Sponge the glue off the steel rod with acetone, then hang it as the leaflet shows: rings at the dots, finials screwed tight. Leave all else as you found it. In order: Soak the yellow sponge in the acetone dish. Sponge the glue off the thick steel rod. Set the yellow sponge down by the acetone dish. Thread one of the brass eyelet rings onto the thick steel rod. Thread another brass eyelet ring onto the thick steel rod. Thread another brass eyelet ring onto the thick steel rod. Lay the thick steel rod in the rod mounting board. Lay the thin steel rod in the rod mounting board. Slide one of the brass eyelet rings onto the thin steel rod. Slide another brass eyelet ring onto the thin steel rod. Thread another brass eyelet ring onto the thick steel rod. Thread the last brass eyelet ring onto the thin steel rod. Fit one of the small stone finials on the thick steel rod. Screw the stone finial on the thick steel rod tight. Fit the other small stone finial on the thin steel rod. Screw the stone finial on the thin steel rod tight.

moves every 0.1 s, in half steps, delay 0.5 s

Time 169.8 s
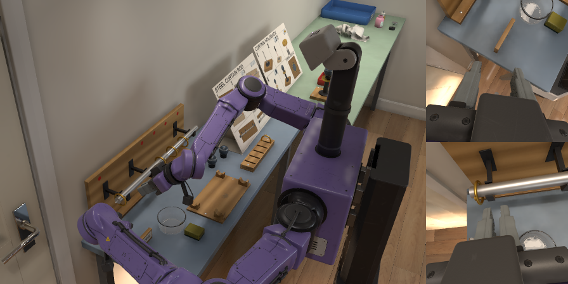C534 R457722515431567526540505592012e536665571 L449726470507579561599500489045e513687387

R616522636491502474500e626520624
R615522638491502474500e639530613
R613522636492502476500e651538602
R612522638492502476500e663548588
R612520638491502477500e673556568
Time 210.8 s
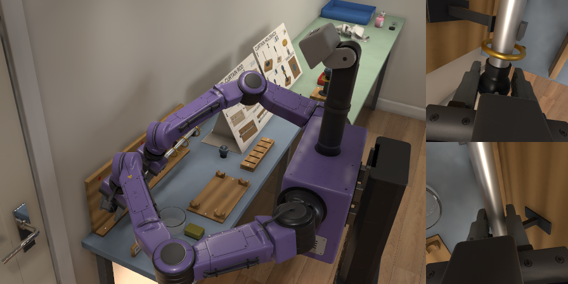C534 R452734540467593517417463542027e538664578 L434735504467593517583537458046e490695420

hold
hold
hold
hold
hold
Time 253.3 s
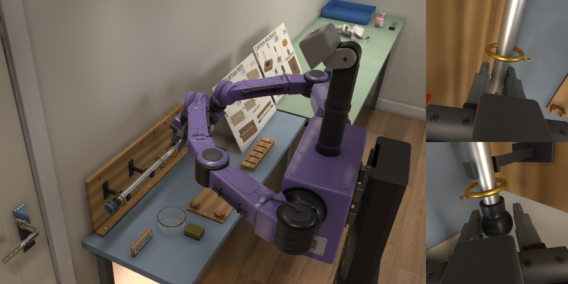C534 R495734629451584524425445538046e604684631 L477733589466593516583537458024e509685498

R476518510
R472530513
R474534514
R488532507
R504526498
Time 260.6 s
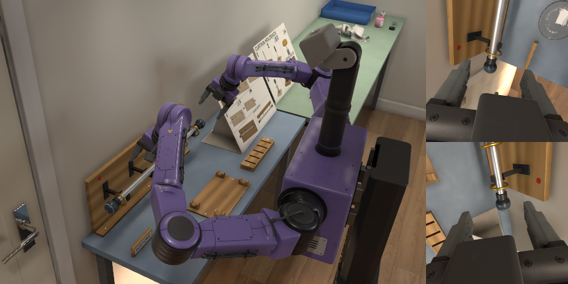C534 R506704609458588521421453540075e604676630 L460699512458588521579547460075e490675421

done
